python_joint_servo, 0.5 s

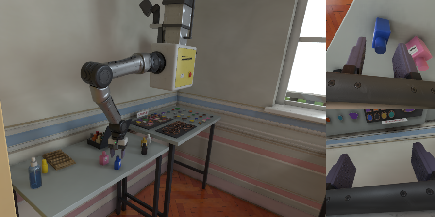R joints 121 74 -84 140 -57 105 -109, 281 -300 1419, 0 0 -100, 0 100 0, 94. L joints -7 87 -78 123 9 -36 18, 68 442 915, 0 0 -100, 90 44 -1, 46. Torso joints 561. Base. Camera -643 1210 1476, 48 -84 -26, -85 -52 7
right.servo_j([2.104, 1.284, -1.470, 2.437, -0.991, 1.835, -1.900])
right.gripper.move(0.094)
left.servo_j([-0.122, 1.519, -1.357, 2.142, 0.166, -0.627, 0.315])
left.gripper.move(0.046)
torso.move(0.561)
base.move(0.000, 0.000, 0.000)

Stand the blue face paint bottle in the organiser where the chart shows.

left.servo_j([-0.120, 1.482, -1.355, 2.098, 0.172, -0.619, 0.306])
left.gripper.move(0.000)
